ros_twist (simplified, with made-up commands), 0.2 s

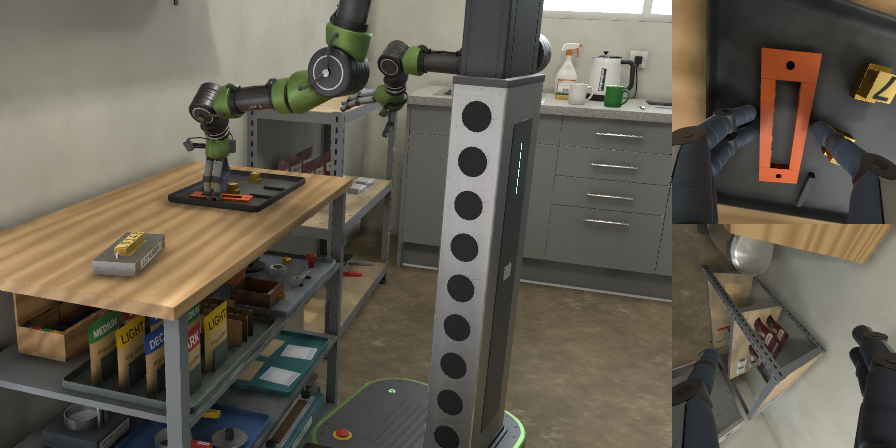R 369 -296 167, 75 -19 -63, 61 58 54, 126, tips 0 -75 146, 12 74 147, -12 74 147. L 504 189 21, 0 1 -100, 40 -92 -1, 55, tips 0 36 145, 12 -35 147, -12 -35 146. Base. Camera -626 1486 450, 50 -82 -28, -85 -53 4

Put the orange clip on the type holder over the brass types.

right_twist: {linear: {x: 0.000, y: 0.000, z: 0.000}, angular: {x: 0.00, y: 0.00, z: 0.00}}
right_gripper: {position: 0.126}
right_thumb: {thumb_x: 0.000, thumb_y: 0.000, thumb_z: 0.000}
right_index: {index_x: 0.000, index_y: 0.000, index_z: 0.000}
right_middle: {middle_x: 0.000, middle_y: 0.000, middle_z: 0.000}
left_twist: {linear: {x: 0.000, y: 0.000, z: 0.000}, angular: {x: 0.00, y: 0.00, z: 0.00}}
left_gripper: {position: 0.045}
left_thumb: {thumb_x: 0.000, thumb_y: -0.027, thumb_z: -0.001}
left_index: {index_x: 0.000, index_y: 0.024, index_z: 0.000}
left_middle: {middle_x: 0.000, middle_y: 0.025, middle_z: 0.001}
cmd_vel: {linear: {x: 0.000, y: 0.000}, angular: {z: 0.00}}
